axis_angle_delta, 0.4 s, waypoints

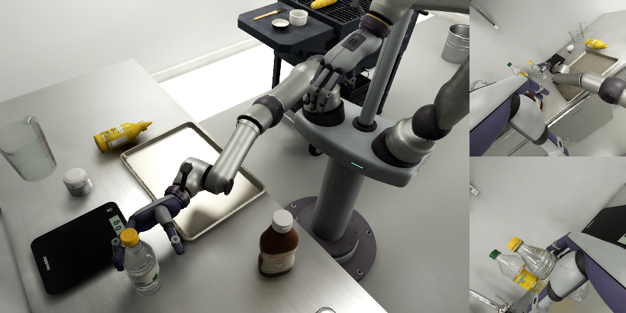R 900 -31 111, 58 81 0, 81 -58 0, 106, tips 16 -12 136, 28 115 137, 5 116 138, -18 116 134. L 390 42 288, 0 0 -100, -97 23 0, 106, tips 17 12 136, 28 -115 137, 5 -116 138, -18 -116 134. Camera 1025 349 768, -49 -49 -72, -70 72 -1

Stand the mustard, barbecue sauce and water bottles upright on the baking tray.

right position: 0.2 0.3 0.0; rotation: 0.50 -0.42 -0.76 0.2; thumb: 0.0 0.0 0.0; index: 0.0 0.0 0.0
